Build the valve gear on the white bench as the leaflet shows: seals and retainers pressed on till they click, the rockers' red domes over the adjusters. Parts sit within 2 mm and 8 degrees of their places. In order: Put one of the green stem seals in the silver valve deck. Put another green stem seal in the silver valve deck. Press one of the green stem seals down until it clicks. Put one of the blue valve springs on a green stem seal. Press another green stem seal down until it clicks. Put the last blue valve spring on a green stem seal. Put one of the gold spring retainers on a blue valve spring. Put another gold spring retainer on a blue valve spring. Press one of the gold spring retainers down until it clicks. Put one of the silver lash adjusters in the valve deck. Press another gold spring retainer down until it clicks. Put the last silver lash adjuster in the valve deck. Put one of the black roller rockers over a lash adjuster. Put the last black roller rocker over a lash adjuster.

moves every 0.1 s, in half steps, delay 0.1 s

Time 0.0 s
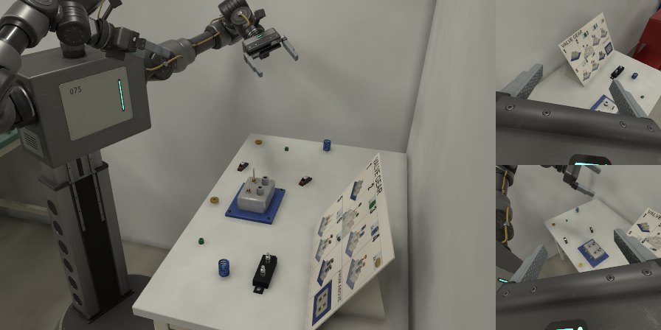C530 R442581532571547553567479429110e380568438 L523601569546541421412530464110e486598679

hold
L500500500 B500500497
B500500487
B500500474
R498500497 L499500496 B500500462
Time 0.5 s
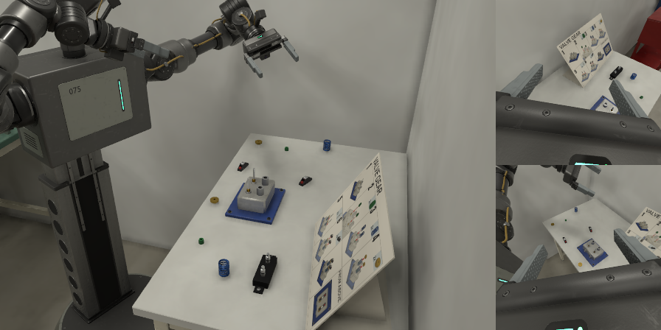C530 R441581530572547551566479428110e378568438 L523601566544541420411530466110e488598678

B500500451
R497500495 B500500441
L498498497 B500500433
B500500428
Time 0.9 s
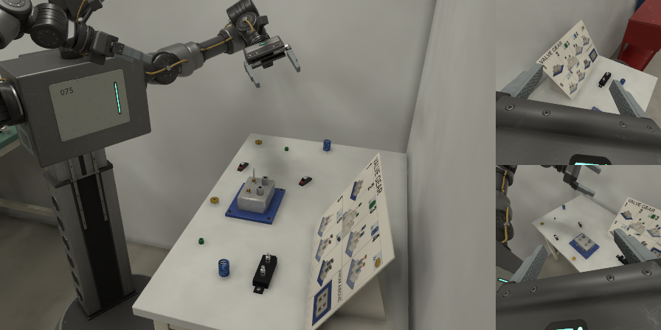C530 R435581521578547542556479420110e359568438 L521601545533541415407530478110e501598660

B500500424
B500500423
B500500423
B500500427
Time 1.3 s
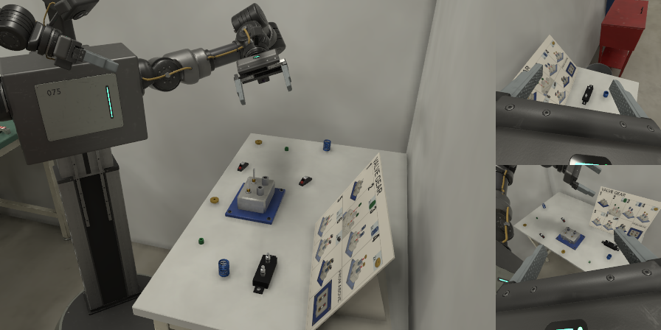C530 R419581505586547521534479408110e329568443 L509601507511541409405530502110e517597628

B500500433
B500500438
B500500448
B500500458
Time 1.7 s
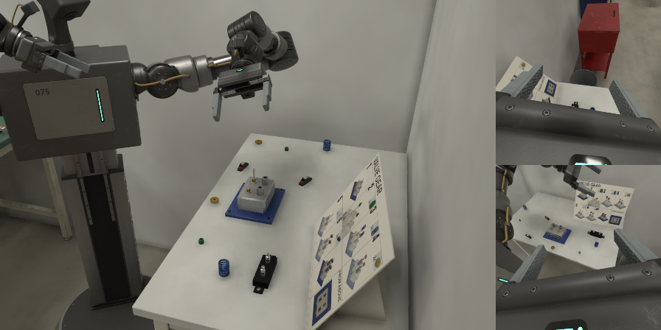C530 R405581496588547503515479403110e304568453 L494601480493541409407530521110e525597596

L501500502 B500500471
L502500503 B500500483
R504498502 L503500505 B503500494
B514500500
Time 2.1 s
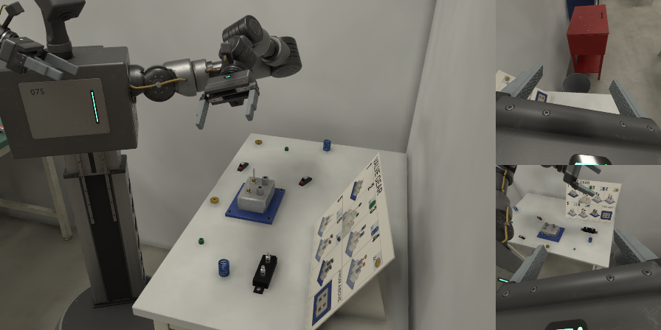C530 R399581494588547497508479403110e292568460 L486601471486541410409530528110e527598580

B529500501
B542500501
R501506480 B547500501
B543500501
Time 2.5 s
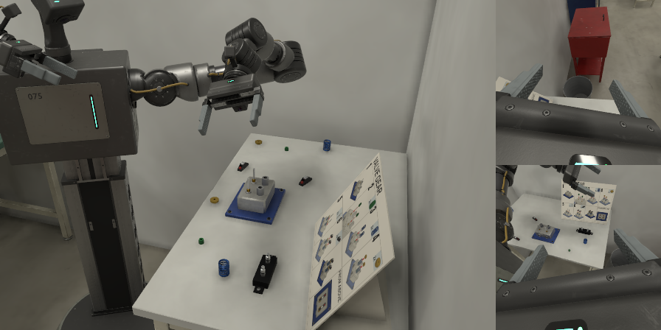C530 R402581481588547496507478403110e295567449 L489601459486541410409530528110e529598569

B531500500
B513500501
B502500505
B499500513
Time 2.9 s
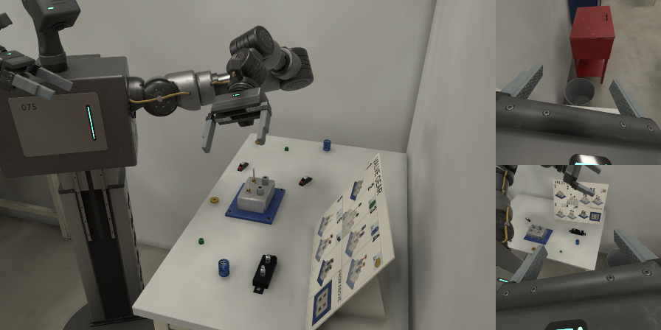C530 R405582468588547497508479402110e297568436 L492602446486541410408529528110e532598557

B500500522
L504504492 B500500532
R506504488 B500500540
B500500548
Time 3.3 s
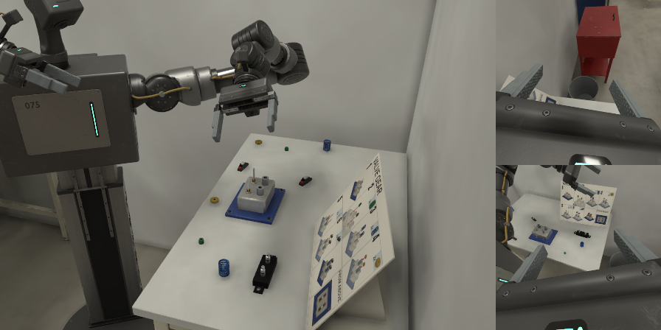C530 R410581472588547504515479403110e304568432 L499601457493541409407530520110e531599567

B500500555
B500500563
L500500503 B500500569
R502502496 L502502499 B500500574
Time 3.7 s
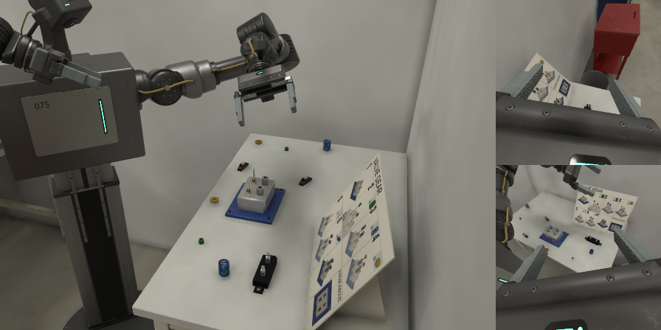C530 R420581480587547516529479407110e324568423 L511601477506541409405530507110e526599592

B500500577
B500500580
B500500581
B500500581
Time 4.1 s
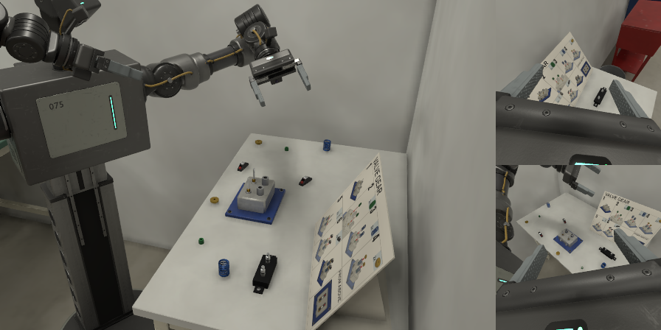C530 R437581494580547538552479417110e354568415 L525601516530541414406530482110e512600626

B500500581
B500500581
B500500579
B500500574
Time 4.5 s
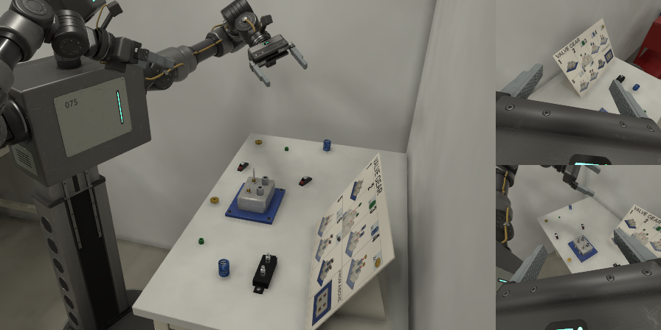C530 R448581512568547557571479433110e387568415 L528601553550541423413530460110e488600658

B500500570
B500500563
B500500558
B500500550
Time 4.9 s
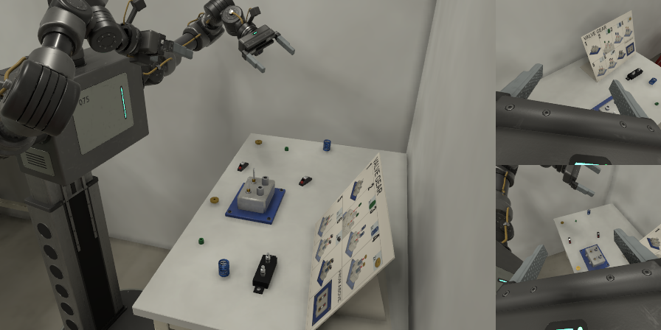C530 R454581528555547569583479448110e415568421 L523601586564541435423530443110e463600680

L500500497 B500500543
L500500497 B500500535
B500500526
B500500516
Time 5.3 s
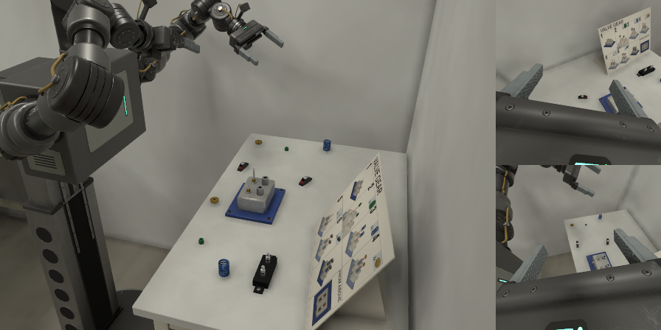C530 R456581538547547575588479458110e431568428 L518601602571541443430530435110e444599691

R499500496 L501498494 B500500507
hold
L500500497
hold
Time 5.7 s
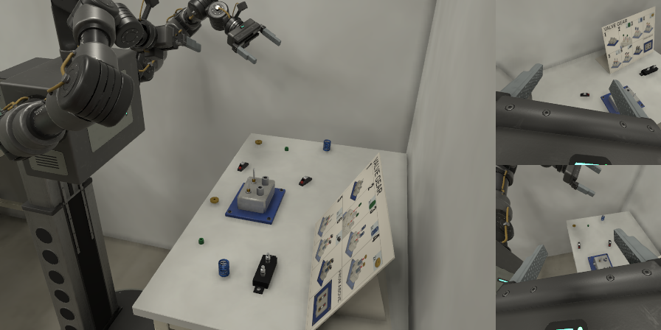C530 R456581540545547576589479461110e435568430 L517601606573541445432530433110e440598693

hold
hold
R500508500e500508500 L500508500e500508500
R499524498e500526500 L499524498e500524500
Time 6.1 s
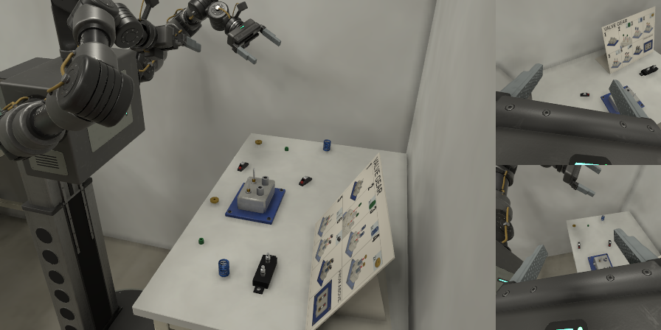C530 R456581540545547576589479461110e435568430 L517601606573541445432530433110e440598693

R499540498e500540500 L499540498e500540500
R500548500e502546499 L500548500e503548500
R501548502e502544499 L501548502e503548500
R500540500e500540500 L500540500e500540500
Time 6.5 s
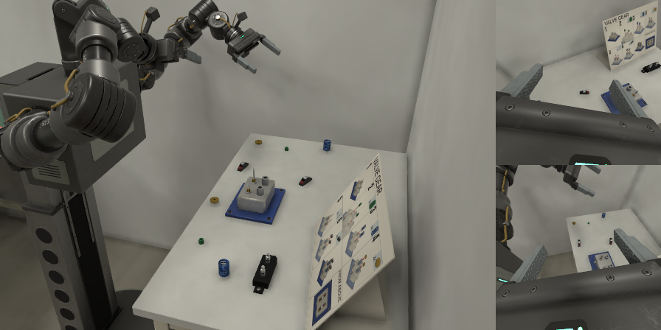C530 R456590540545547576589479461110e435575430 L517610606573541445432530433110e440606693

R499524498e497530500 L500524500e497524500
R499508498
hold
hold
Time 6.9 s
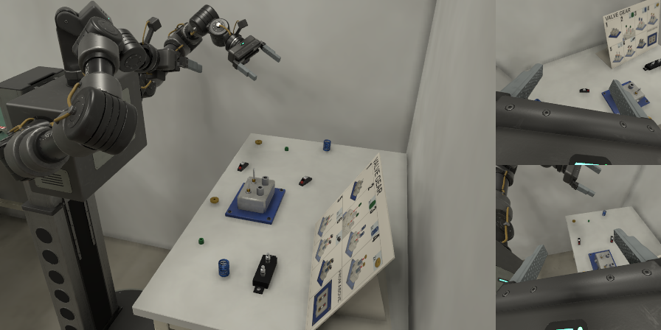C530 R456595540545547576589479461110e435581430 L517615606573541445432530433110e440612693

hold
hold
R505510494498502501460 L505508504500498500460
R511522487495504503460 L513518511500496500460
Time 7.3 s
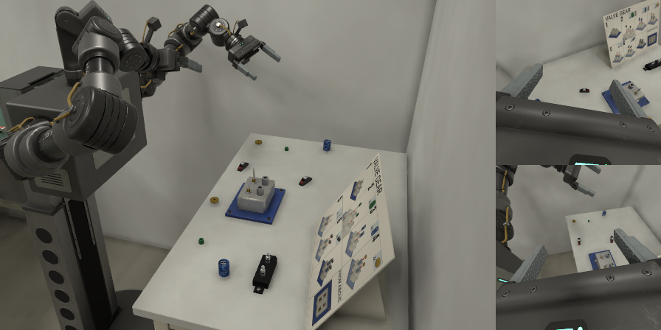C530 R456595540545547576589479461110e435581430 L517615606573541445432530433110e440612693

R522540479491508509460 L527534520500494500460
R532558470486514512460 L540548533500490500460
R540574459484518516460 L552564542500486500460
R542586453481520518460 L559572549500484500460
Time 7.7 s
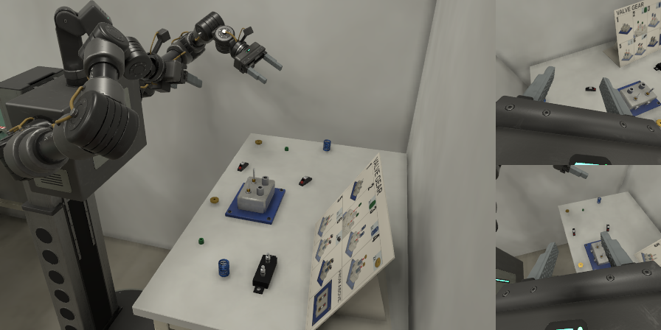C530 R460603535547554570588481456071e435583429 L522621610575541448436530430075e443621693

R537590449481522521500e497506492 L560574550500482500470
R531590446481522521500e490494493 L560574550500482500500
R523590447481524521500e492490496 L557576553501480502500
R517588448482524523500e496490501 L555578554501480504500
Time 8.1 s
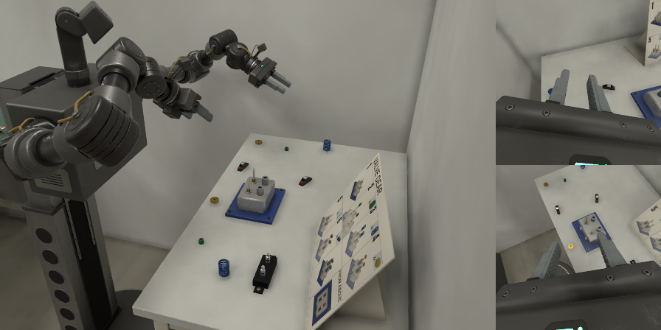C530 R468622525547569555583487445061e435585427 L535637621581541458444529422030e446640690

R511586450485524523500e501496504 L549584551503478510500
R507584451485524523500e499492506 L543588550503478515500
R500582451485524523500e505494511 L534590547502478520500
R495580455485524523500e512502514 L526592543501478526500
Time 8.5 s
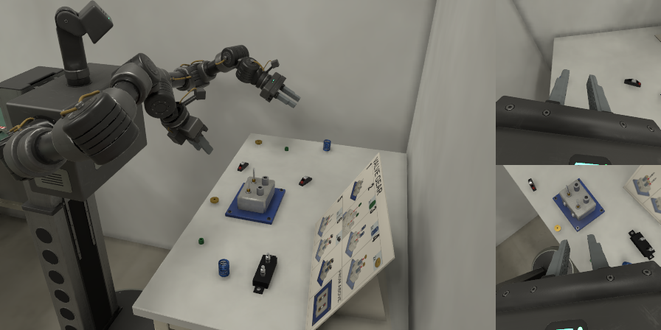C530 R471643512541584535572494431031e435584428 L547658633583549472456526414030e447650688

R490580458487526524500e512500516 L519586541501476526500
R487580460487526524500e513504515 L513582535500476527500
R487582465491526521500e523522515 L505574528500476527500
R488586469494530519500e529536514 L500568524498474528500
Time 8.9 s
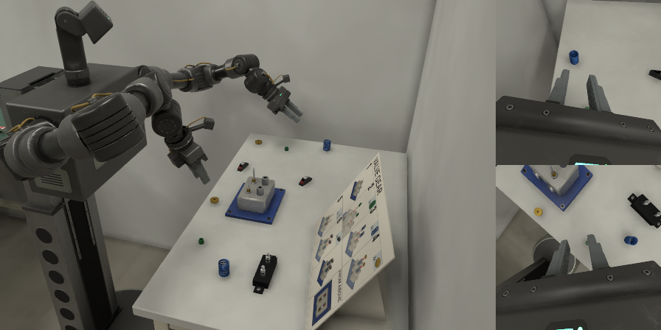C530 R469660504531593520558498419031e437585430 L551677641575565485466518408030e451650686

R491592474495532513500e533542516 L496560518498474528500e539502475
R495596479497532510500e532536524 L491552511496476530500e539496479
R497596485498532504500e532540524 L485542506495476528500e540490477
R496592491498530501500e533554523 L480534497494474526500e538482478
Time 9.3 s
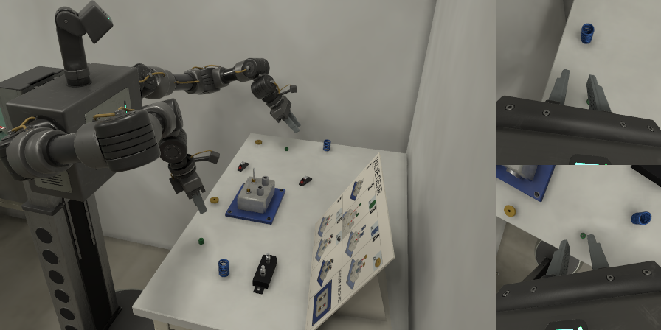C530 R468678499526596512540500408031e444593434 L550688645563578495479511403030e459651681

R495578493500522500500e530556518 L477524489496474525500e538456488
R495560493500516500500e521546512 L476516483495476523500e535436490
R495540496e513530508 L473512482493476525500e530432491
R497522500500504500500 L470512482492478523500e528440488
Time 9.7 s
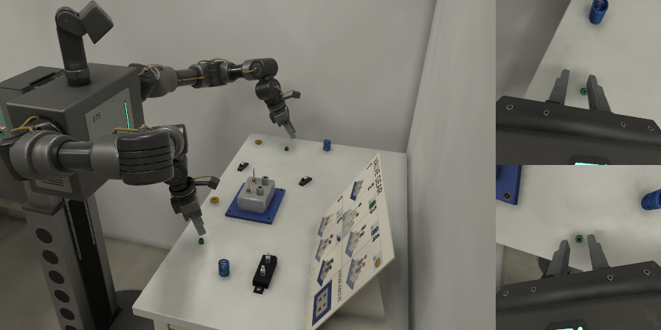C530 R467697497526596506523500403031e450604438 L545694642546589502499503400030e467643678

R500508503 L474512487496482518500e521462488
L480516489496486512500e516478488
R500500500 L489516491497492507500e510484493
L495512496498498504500
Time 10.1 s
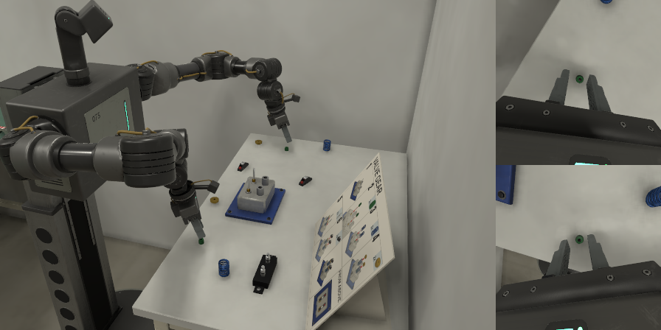C530 R467699497526596506522500402031e451606439 L540697639535594504511500401030e471634675

L498504497
L499502498
hold
hold
L500504497
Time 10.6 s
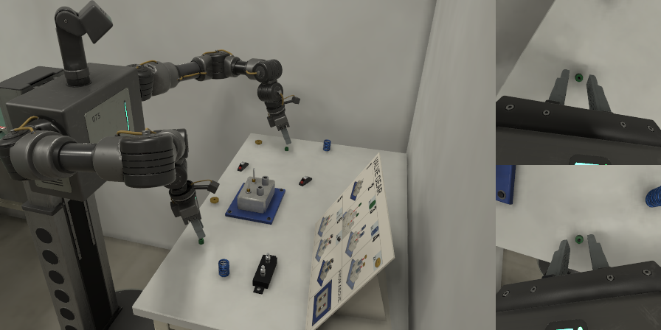C530 R467698497526596506522500402031e451606439 L540698639534594504511500401030e471633675

L499510496e502496499
L498520494e503492498
L498524494502500499500e502496499
L498526497e500502500
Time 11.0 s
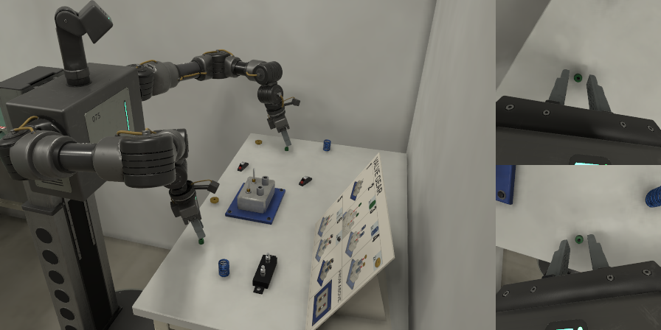C530 R467698497526596506522500402031e451606439 L540700638534594504511500401030e472632675

L499524498
L498520501
L498512501
L500506500
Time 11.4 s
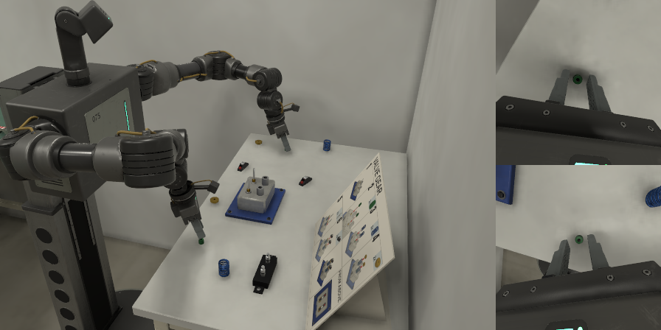C530 R467699497526596506522500402031e451606439 L540706638534594504511501401030e472633675

hold
hold
L500498500500500500470
hold
hold
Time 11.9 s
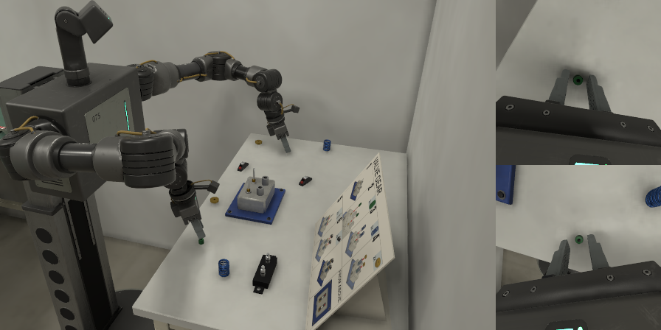C530 R467698497526596506522500402031e451606439 L540707638534594504511500401030e472633675

hold
hold
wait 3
L499494498
L498488497
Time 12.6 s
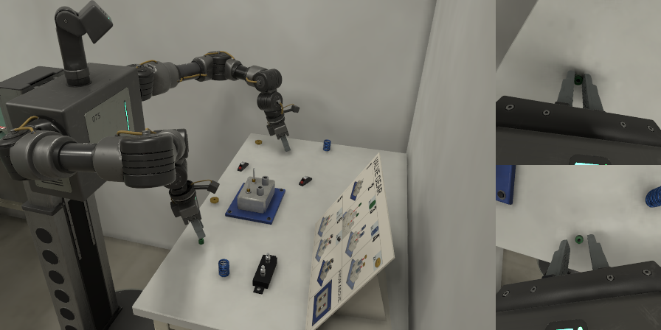C530 R467698497526596506522500402031e451606439 L540707638534594504511500401015e472633675

L494478487500502500500
L490468475500504500500e508478494
L482460454500508500500e515460490
Re500502500 L474456435500512500500e518454484
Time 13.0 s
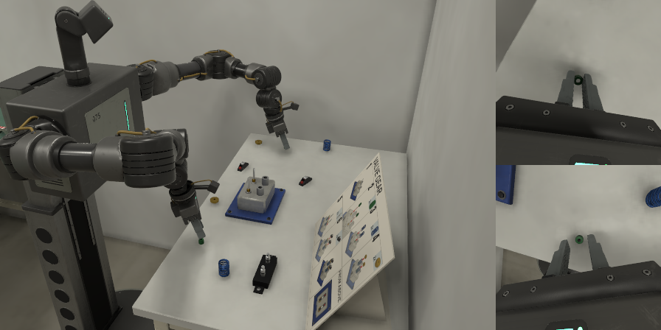C530 R467698497526596506522500402031e451606439 L538702635534594504510500400015e472631674

Re500502500 L468456420501516502500e524452475
R499500498 L464458411500518503500e530448466
L463460406500518503500e531438461
L462460405500518500500e532432452
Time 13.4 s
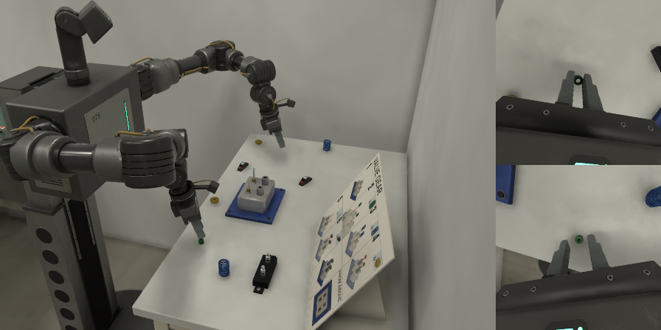C530 R467698497526596506522500402031e451606438 L532693619535594500499500400015e477620669

L460460406500518500500e531428444
L461462403498518501500e530422435
R500500500 L462468405500518503500e527428432
L461470403501518502500e530446425
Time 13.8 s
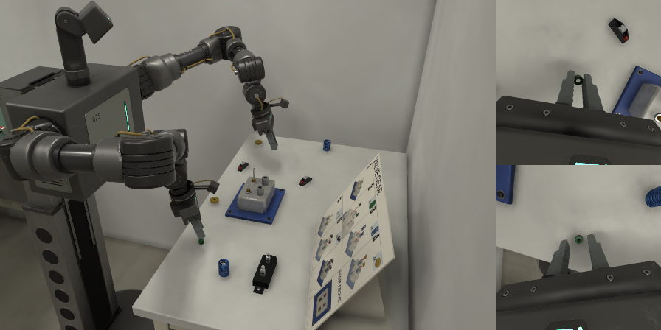C530 R467699497526596506522500402031e451606438 L524685598535594495486500401015e484605657

R500500500 L459472401500518500500e529460423
L462472402498518501500e523462422
L462474402498520501500e516448415
L461476403500520500500e512450410
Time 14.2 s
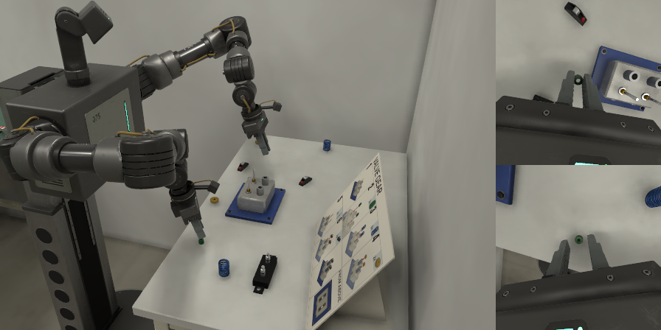C530 R467699497526596506522500402031e451606438 L515678577533594491473500404015e490594641

L462482412500518500500e511466419
L467492423500514500500e510482431
L478500442498510501500e507494448
L486506463498506501500
